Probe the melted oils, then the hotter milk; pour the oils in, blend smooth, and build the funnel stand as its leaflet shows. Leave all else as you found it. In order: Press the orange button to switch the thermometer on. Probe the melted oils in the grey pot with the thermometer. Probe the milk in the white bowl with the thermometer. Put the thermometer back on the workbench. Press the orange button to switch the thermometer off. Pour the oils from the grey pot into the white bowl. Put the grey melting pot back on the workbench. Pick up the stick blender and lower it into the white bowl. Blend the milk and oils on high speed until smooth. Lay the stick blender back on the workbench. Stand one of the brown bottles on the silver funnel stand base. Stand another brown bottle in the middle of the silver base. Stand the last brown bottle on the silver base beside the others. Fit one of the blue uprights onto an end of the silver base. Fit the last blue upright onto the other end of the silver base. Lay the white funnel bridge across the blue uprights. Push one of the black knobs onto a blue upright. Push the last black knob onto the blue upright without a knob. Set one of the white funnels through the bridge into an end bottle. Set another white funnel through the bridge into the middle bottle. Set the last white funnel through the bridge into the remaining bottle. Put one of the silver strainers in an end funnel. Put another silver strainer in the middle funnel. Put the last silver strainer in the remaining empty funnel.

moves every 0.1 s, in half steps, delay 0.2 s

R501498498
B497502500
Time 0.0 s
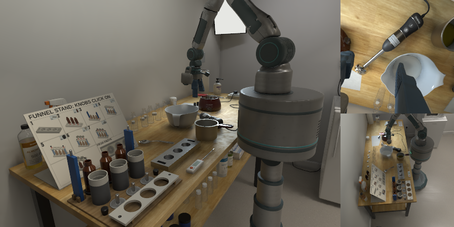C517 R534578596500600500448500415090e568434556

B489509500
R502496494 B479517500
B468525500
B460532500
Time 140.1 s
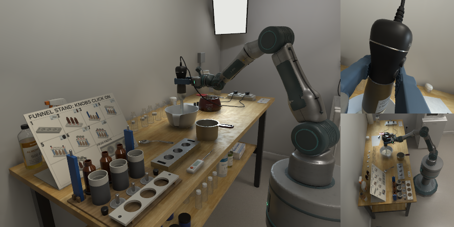C517 R510549598417500556556499583053e606498493

hold
hold
hold
hold
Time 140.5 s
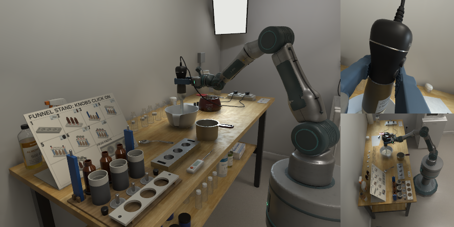C517 R510549598417500556556499583053e606498493

hold
hold
hold
hold
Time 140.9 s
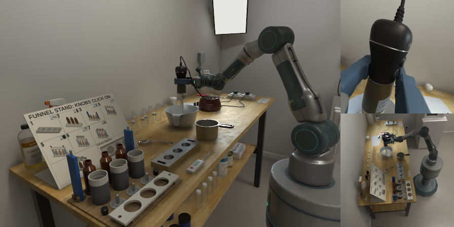C517 R510549598417500556556499583053e606498493

hold
hold
hold
hold
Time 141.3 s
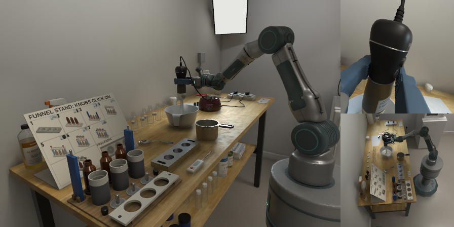C517 R510549598417500556556499583053e606498493

R501496498500502500522
R503496500500500500500
R504494505500492500500
R506492509500484500500
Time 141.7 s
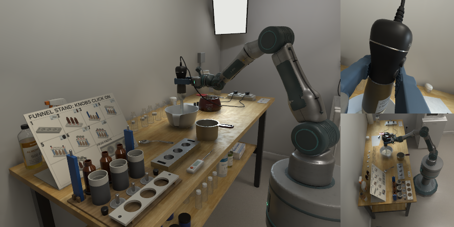C517 R510549598417500556556499583053e606498493

R499496504502474501500
R492500497502466501500
R488502493500462500500
R487500490500460500500
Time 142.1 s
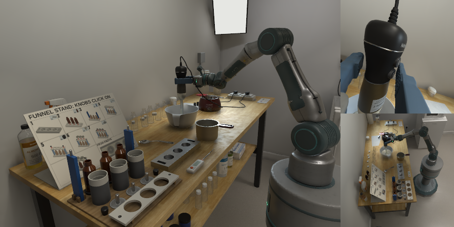C517 R510548600412499547547499588076e607500497

R488500489500460500500
R488502489500460500500
R490502487500460500500
R490502487502460501500
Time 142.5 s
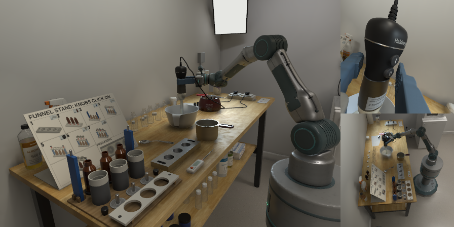C517 R508549598402500520520499598076e606507508

R491500488502460501500
R490500487499460502500
R491500486499460502500
R494500485502462501500
